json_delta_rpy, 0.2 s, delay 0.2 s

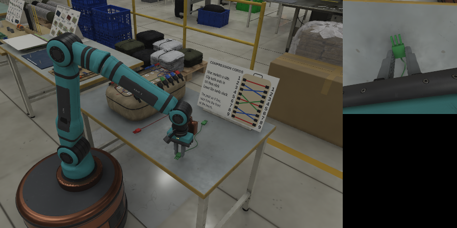R 513 -400 44, 0 0 -100, -61 79 0, 22. Camera 107 -1217 884, 34 76 -56, 91 -41 0

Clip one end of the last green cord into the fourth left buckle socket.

{"arm": {"position": {"x": 29.7, "y": 15.7, "z": 34.1}, "rotation": {"roll": -0.1, "pitch": -0.3, "yaw": 0.0}, "grip": 0.00}}
